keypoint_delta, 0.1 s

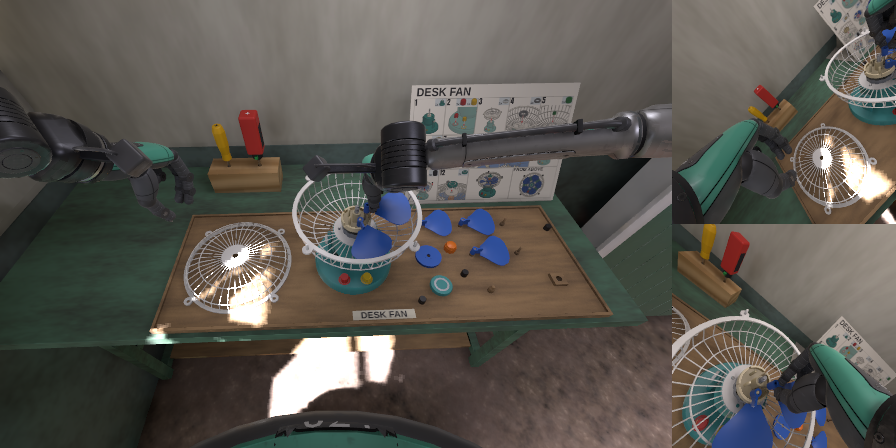R 69 394 382, 5 100 5, -2 -5 100, 0, tips 15 39 124, 16 54 126, 7 44 66, -10 42 58, -21 40 53. L -254 336 322, 0 100 0, -22 0 -98, 23, tips 15 -28 124, 24 -66 125, 7 -65 126, -10 -40 66, -21 -39 60. Base. Head 0 49. Camera 1426, 0 77 64, 100 0 0

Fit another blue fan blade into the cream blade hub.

R499507496500499508499498508t501505499i501495499m500500500r500500500l500500500 L500500500501500504499500495t500500500m500500500r500499500l500500499 B500500500 E500500
